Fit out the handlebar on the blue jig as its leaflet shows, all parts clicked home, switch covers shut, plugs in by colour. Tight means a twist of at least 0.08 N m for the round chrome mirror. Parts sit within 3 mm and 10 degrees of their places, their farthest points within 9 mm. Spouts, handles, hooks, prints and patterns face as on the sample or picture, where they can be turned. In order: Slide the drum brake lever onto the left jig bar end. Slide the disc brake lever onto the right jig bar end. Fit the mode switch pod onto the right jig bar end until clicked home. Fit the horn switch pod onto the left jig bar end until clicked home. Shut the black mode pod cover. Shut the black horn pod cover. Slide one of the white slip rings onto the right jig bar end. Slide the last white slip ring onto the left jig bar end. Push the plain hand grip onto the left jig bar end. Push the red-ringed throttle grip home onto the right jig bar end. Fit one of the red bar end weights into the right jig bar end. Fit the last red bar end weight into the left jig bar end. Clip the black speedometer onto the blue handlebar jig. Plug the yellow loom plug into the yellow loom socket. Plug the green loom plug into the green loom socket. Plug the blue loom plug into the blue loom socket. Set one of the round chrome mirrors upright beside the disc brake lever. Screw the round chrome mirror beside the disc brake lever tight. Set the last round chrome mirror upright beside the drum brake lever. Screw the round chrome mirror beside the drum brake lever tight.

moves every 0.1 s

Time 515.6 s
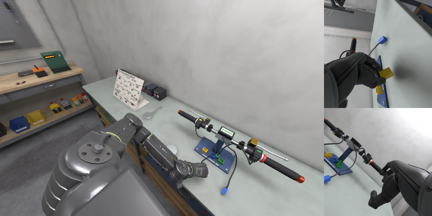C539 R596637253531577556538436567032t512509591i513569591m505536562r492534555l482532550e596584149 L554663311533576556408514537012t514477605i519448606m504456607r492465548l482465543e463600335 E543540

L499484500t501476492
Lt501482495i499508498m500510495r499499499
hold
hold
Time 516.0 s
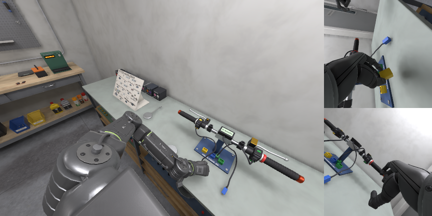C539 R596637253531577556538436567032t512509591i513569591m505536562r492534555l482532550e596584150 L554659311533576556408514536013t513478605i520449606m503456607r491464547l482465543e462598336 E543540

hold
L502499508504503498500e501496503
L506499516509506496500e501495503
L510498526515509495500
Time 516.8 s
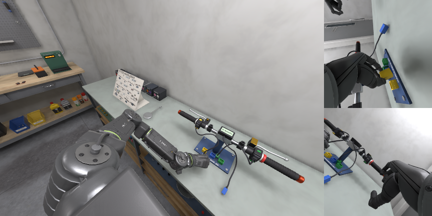C539 R596637253531577556538436567032t512509591i513569591m505536562r492534555l482532550e596584149 L561658324549557566416510553013t513478605i519449606m503457607r491464547l482465543e462596337 E543540

L513499533519511494500t502474491i499511496m501514493e501501500
L513500530516509495500t501481495i499507498m501510495e504502499
L514501527511507496500e507503499
L514503522506504498500t501478493i499509497m498512493e509504498
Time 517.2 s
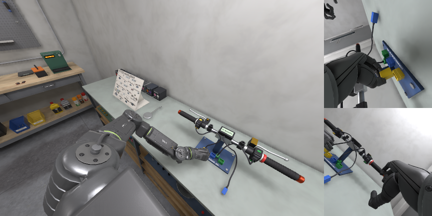C539 R596637253531577556538436567032t512509591i513569591m505536562r492534555l482532550e596584149 L566658334560541569423504564013t514478605i520449606m506456607r491464547l482465543e463597337 E543540

L513503518503502499500t501475491i498511496m498514492e511504498
L509502511t501473491i498512496
Lm497515492
hold
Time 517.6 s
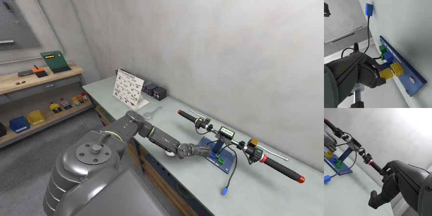C539 R596637253531577556538436567032t512509591i513569591m505536562r492534555l482532550e596584149 L570659339561539569425503566012t513477605i520449606m504457607r491464547l482465543e465598336 E543540

Lt501481494i499508497m500511494
Lt501479494i499509497m499512494
Lt501476492i498511496m498514492
Lt501474491
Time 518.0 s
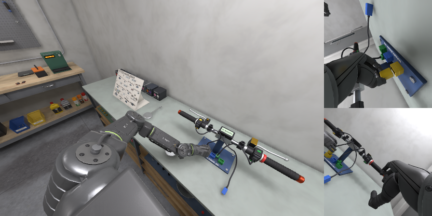C539 R596637253531577556538436567032t512509591i513569591m505536562r492534555l482532550e596584149 L570659339561539569425503566013t513478605i520449606m504457607r491464547l482465543e466598336 E543540

hold
Lt501476492m500513493
L499501499502500498500t501480494i499509497m500511494
L500503498503500496500
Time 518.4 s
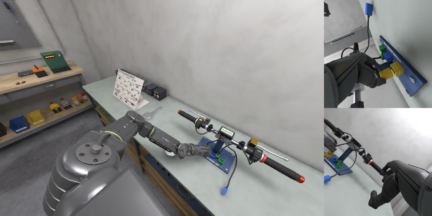C539 R596637253531577556538436567032t512509591i513569591m505536562r492534555l482532550e596584149 L570659339562538569425503566013t513478605i519449606m504457607r491464547l482465543e466598336 E543540

L500505498
L500506498
L499507499501500499500
L499505500
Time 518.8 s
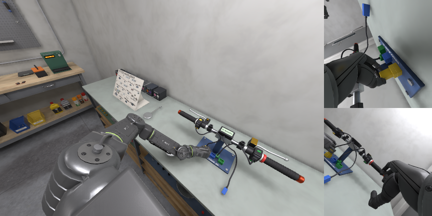C539 R596637253531577556538436567032t512509591i513569591m505536562r492534555l482532550e596584149 L570661339563535570425504566013t513478605i520449606m504457607r491464547l482465543e466601335 E543540

Lt501479494
Lt502476492i499510497m500513493
L499499500t502473491i498512496m500515492
hold
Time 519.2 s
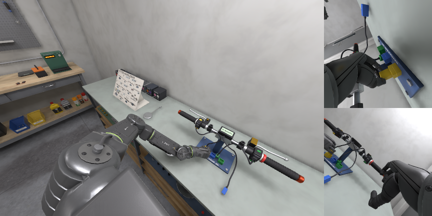C539 R596637253531577556538436567032t512509591i513569591m505536562r492534555l482532550e596584150 L571661339563534570425504566012t513478605i520449606m504457607r491464547l482465543e466601335 E543540

hold
hold
hold
hold
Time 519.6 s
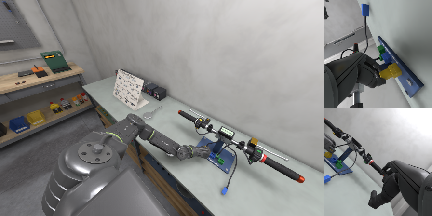C539 R596637253531577556538436567032t512509591i513569591m505536562r492534555l482532550e596584149 L570661339563534570425504566012t513478605i519449606m504457607r491464547l482465543e466601334 E543540

L499502500
L499504500
L499506500t502471489i499512495m499515491
L499508500t503469488i499514495m499516490
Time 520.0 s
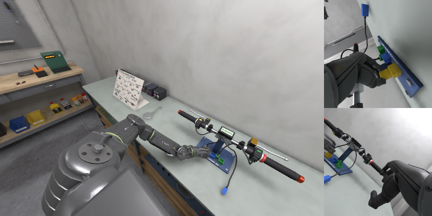C539 R596637253531577556538436567032t512509591i513569591m505536562r492534555l482532550e596584150 L571661339563534570425504566012t513478605i519449606m505457607r491464547l482465543e466601334 E543540

L498510500t503466486i498515494m498518489
L498511499t504465485i497515494
L497510500m498519488
Li498516494
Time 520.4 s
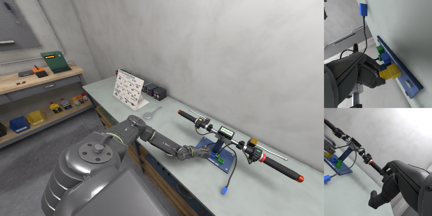C539 R596637254531577556538436567032t512509591i513569591m505536562r492534555l482532550e596584150 L571662340563533570425504566012t511478605i519450605m505457607r491464547l482465543e467602334 E543540

hold
hold
L496509500
L496511500
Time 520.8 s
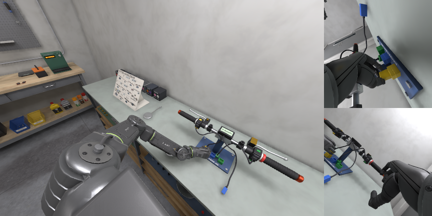C539 R596637254531577556538436567032t512509591i513569591m505536562r492534555l482532550e596584150 L571662339563533570425504566011t511478605i521450606m505457607r491464547l482465543e467602334 E543540

hold
L496512500
Lt506464485m498520488
hold
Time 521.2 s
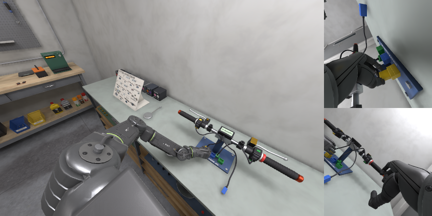C539 R597637254531577556538436567032t512509591i513569591m505536562r492534555l482532550e596584151 L572662340563532570425505566011t510478605i521451606m505457608r491464547l482465543e468603334 E543540

hold
L495513500
L495514500
L495515500
L495516500
hold
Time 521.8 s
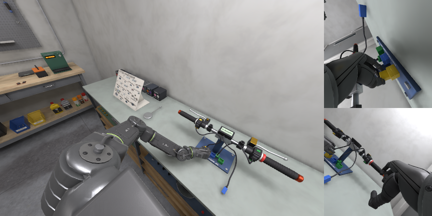C539 R597637254532577556538436567032t512509591i513569591m505536562r492534555l482532550e596585151 L572663340564532570425505566011t511478605i521451606m505457607r491464547l482465543e468603334 E543540

hold
L497514502
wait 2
L498507501499499501500
L499501500499499500500t504473490i497508496m499510493r500500501l500500501
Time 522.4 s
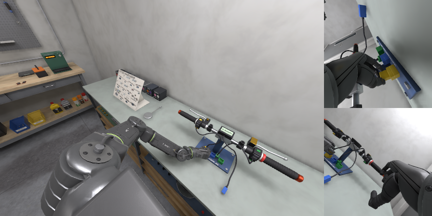C539 R597637254532577556538436567032t512509591i513569591m505536562r492534555l482532550e596584151 L571663339563531571425505565012t511478605i521451606m505457607r491464547l482465543e468603334 E543540

L499499500t502491497i499497499m501493497r501502505l500501503
L499498500500500500500t502504499i499488500m502481499l501502506
L499498499t502506499i500487500m503482498r500501507
Lt502508499i499489500m502486499
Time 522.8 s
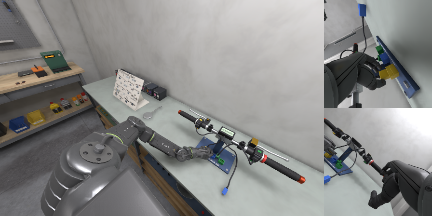C540 R596637253531577556538436567032t512509591i513569591m505536562r492534555l482532550e596584149 L571662338563531571424505565030t512482604i520439605m505439605r492466554l482467549e467603332 E543540

Lt501505500i500496500m500495500
Lt500501500m500499500r500500501l500500501
Li500501500
L498499499m500501500
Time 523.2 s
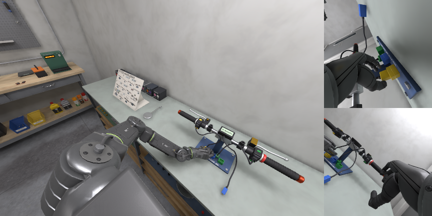C539 R596637253531577556538436567032t512509591i513569591m505536562r492534555l482532550e596584149 L571662338563531571424505565035t513484604i520437605m505437605r492466555l482467550e466603333 E543540

L493497493
L487494486
L483492480
L482491479e486495503
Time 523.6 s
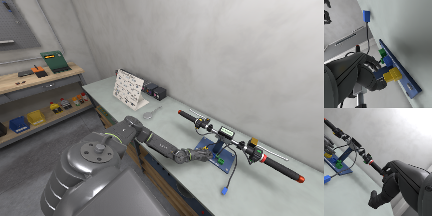C539 R596637253531577556538436567032t512509591i513569591m505536562r492534555l482532550e596584149 L567661334563531571424505565034t513484604i520437605m505437605r492466555l482467550e463603333 E543540

L482491480
L484493483
L489495488
hold
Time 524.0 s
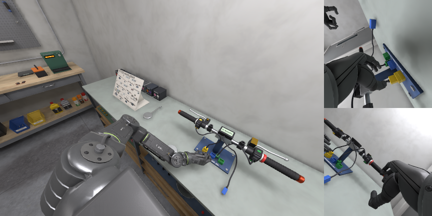C539 R596637253531577556538436567032t512509591i513569591m505536562r492534555l482532550e596584149 L562658329563531571424505565034t513484604i520437605m505437605r492466555l482467550e459601334 E543540

hold
hold
hold
L510498495500501501500
L522495490501503502500t500495500i500503500m500502500r500500499
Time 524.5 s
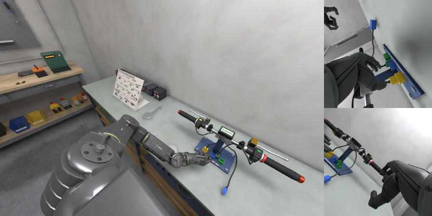C539 R596637253531577556538436567032t512509591i513569591m505536562r492534555l482532550e596584149 L564658328563532571425505566034t513484604i520437605m505437605r492466555l482467550e460601334 E543540

L531494487502504502500t500499500i500502500r500501500
L534493487503504502500t500498500r500501500
L532496491t501493499i500504499m500504499r500500499l500500499
L530498496502502501500t500499500i500501500m500501500r500499500l500500501e529500498
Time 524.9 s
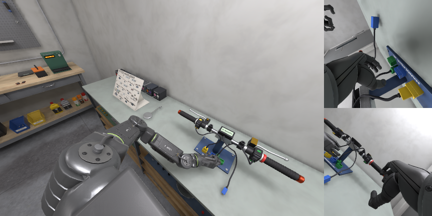C539 R596637253531577556538436567032t512509591i513569591m505536562r492534555l482532550e596584149 L575656324565531569427501569025t513479604i520441605m505441605r492467555l482467549e468603333 E543540

L525501503501501501500t500495499i500503499m500503499r500499499l500500499
L521504508t499503501i500499501m500499501r500500501l500500501
L517505511
L513505511t500503501
